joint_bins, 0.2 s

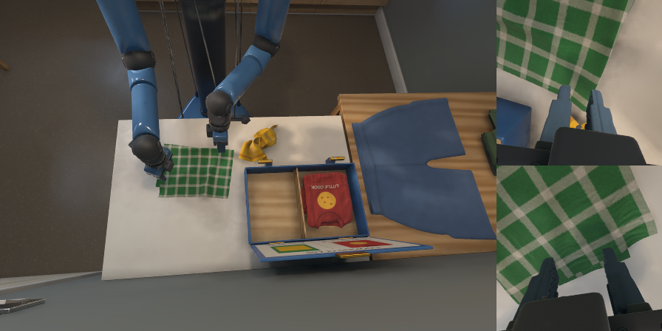R joints -9 5 94 0 -99 -58, 465 -157 44, 0 0 -100, 92 -40 0, 50. L joints -33 -7 112 -6 -95 -58, 387 49 73, 21 0 -98, -98 -1 -21, 20. Torso joints 727. Base. Camera 751 64 947, -31 9 -95, 6 100 7

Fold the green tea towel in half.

129 133 123 128 127 153 136 128 128 128 128 128 128 55 128 128 128 128
